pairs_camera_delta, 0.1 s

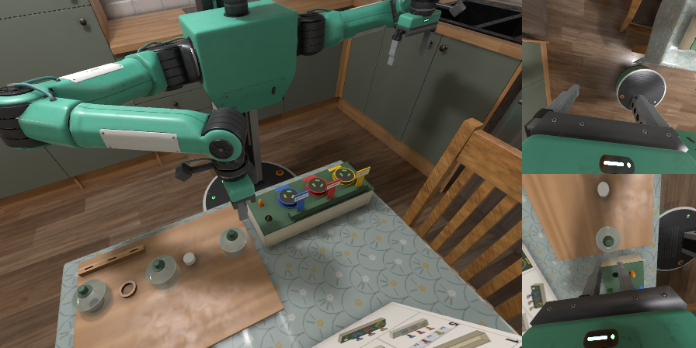R -48 79 599, 6 71 71, -40 -63 67, 30. L 454 -365 818, 7 70 71, -91 34 -25, 110. Camera 635, -6 -70 -71

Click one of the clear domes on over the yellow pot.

R: position x=-32 y=+26 z=+12 rotation rx=+0.0 ry=-0.1 rz=+0.2 | L: position x=+0 y=+0 z=+0 rotation rx=+0.0 ry=+0.1 rz=+0.0
